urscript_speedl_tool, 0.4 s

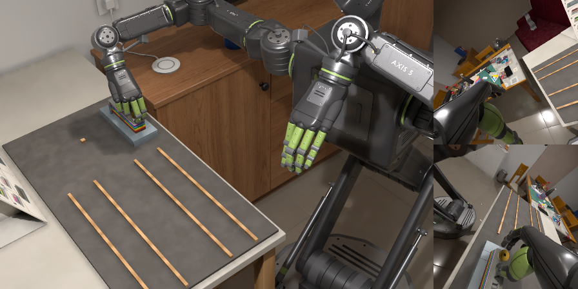R -287 1019 1326, 0 100 2, 48 1 -88, 36, tips 15 21 125, 24 72 125, 6 72 125, -10 41 66, -21 39 60. L 126 755 857, 0 100 0, 67 0 74, 96, tips 15 12 123, 21 -106 124, 4 -106 125, -13 -107 122, -28 -104 102. Base. Camera 1945, -4 65 76, 100 6 0

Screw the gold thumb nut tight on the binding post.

speedl(in_tool([0.000, 0.000, 0.000, 0.00, 0.00, 0.00]), a=5) # right
rq_move(208) # right
set_thumb([0.000, 0.025, -0.001]) # right
set_index([-0.001, -0.018, 0.001]) # right
set_middle([0.000, -0.018, 0.001]) # right
set_ring([0.000, 0.000, 0.000]) # right
set_little([0.000, 0.000, 0.000]) # right
speedl(in_tool([0.000, 0.000, 0.000, 0.00, 0.00, 0.00]), a=5) # left
rq_move(0) # left
set_thumb([0.000, 0.000, 0.000]) # left
set_index([0.000, 0.000, 0.000]) # left
set_middle([0.000, 0.000, 0.000]) # left
set_ring([0.000, 0.000, 0.000]) # left
set_little([0.000, 0.000, 0.000]) # left
set_base([0.000, 0.000, 0.000])
